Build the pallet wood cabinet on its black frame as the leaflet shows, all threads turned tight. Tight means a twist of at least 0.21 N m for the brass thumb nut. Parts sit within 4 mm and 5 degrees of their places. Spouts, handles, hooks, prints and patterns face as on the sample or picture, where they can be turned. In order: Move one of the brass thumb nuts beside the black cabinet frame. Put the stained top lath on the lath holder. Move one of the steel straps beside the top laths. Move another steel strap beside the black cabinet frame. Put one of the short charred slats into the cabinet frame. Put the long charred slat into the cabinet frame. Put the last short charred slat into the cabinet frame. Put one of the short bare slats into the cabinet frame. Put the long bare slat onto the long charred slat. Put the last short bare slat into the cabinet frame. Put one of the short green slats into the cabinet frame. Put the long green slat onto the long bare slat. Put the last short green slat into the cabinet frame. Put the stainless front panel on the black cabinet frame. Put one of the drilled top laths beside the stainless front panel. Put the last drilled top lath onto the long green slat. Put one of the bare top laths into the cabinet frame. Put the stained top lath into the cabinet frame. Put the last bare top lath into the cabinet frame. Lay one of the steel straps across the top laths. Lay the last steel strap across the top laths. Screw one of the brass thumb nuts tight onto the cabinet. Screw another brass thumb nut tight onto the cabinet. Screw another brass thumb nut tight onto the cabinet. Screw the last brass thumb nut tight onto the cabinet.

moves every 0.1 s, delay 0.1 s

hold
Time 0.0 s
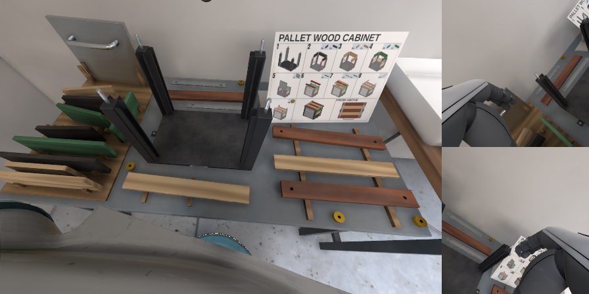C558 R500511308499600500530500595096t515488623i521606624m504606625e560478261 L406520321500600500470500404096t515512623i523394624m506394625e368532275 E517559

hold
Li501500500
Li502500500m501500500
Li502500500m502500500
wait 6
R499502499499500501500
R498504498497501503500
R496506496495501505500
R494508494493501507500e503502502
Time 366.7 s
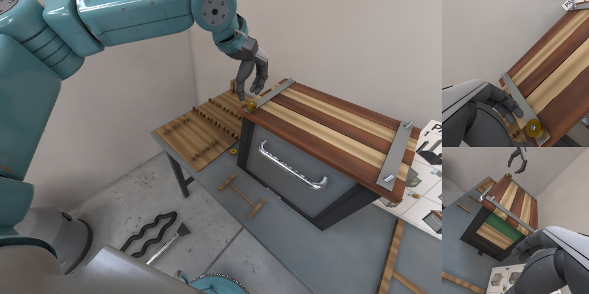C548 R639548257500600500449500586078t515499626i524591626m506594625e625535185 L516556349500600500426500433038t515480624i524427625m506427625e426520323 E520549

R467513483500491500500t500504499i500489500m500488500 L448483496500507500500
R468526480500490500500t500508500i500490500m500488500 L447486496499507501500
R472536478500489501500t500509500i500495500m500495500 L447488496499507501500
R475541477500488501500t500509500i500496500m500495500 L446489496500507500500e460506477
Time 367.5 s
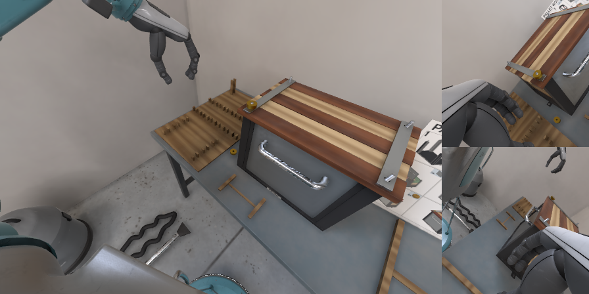C548 R615571240500600500426500567043t515516625i524573625m506574625e612532161 L471544346500600500414500449038t515480624i524427625m506427625e391525306 E520549

R484546478499488500500t501507499i500498500m500498499e491503489 L445496496500506500500
R485547478499488500500t500501500i500502500m500502500 L445498496499506501500
R486547478500488500500i500501500 L446502495499506501500
R487548479500488500500t500499500 L448508495500506501500
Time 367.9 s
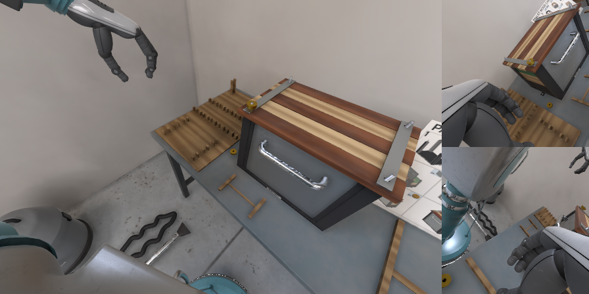C548 R607592231500600500415500553035t516521624i524572625m506572625e607533155 L448543345501600500409501458038t515480624i524427625m506427625e380530295 E520549

R487548480500488500500 L451515495500506501500
R488549482500488500500 L457521495500506501500
R489548484500489500500 L471522497
R491545486499490500500e512508513 L485519498500502500500
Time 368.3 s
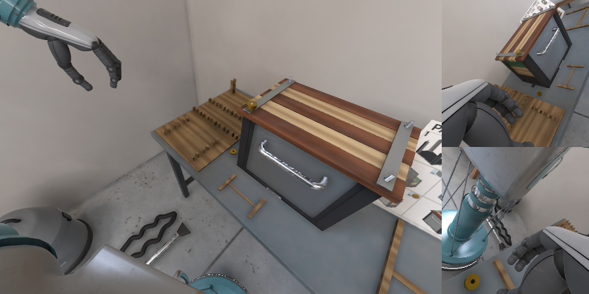C548 R602613222500600500407500537038t515520624i524573625m506573625e608533156 L426549343500600500406500466038t515480624i524427625m506427625e372535284 E520549

R494536490499493499500e510510512 L494512499
R497525495500496499500e508506510 L499505500
R499513498
R500505500
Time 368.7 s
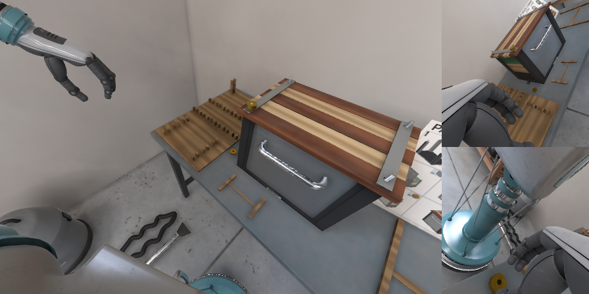C548 R599629218501600500404501527038t515520624i524573625m506573625e613536161 L422554342500600500405500468038t515480624i524427625m506427625e371537280 E520549

hold
hold
R500505501
R500510502
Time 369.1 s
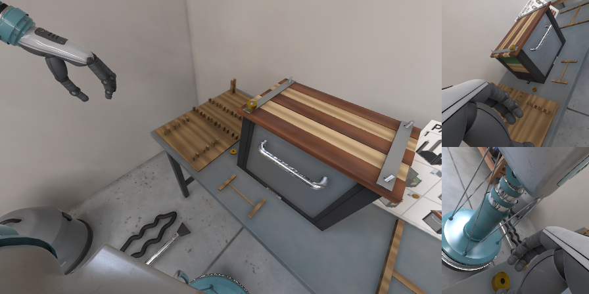C548 R599630218501600500404501527038t515520624i524573625m506573625e613537162 L422554342500600500405500468038t515480624i524427625m506427625e371536280 E520549

R500511501
R500511500
R500510500
R499508501
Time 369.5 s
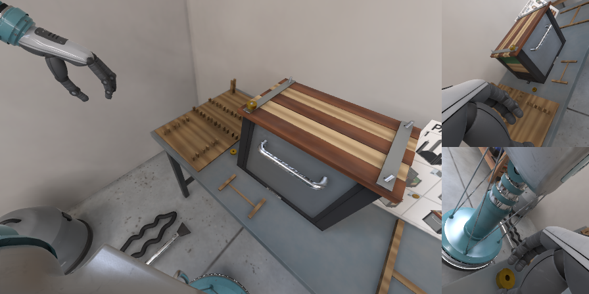C548 R599635218501600500404501527038t515520624i524573625m506573625e615538165 L422554342500600500405500468038t515480624i524427625m506427625e371536280 E520549

R500504500
hold
hold
hold
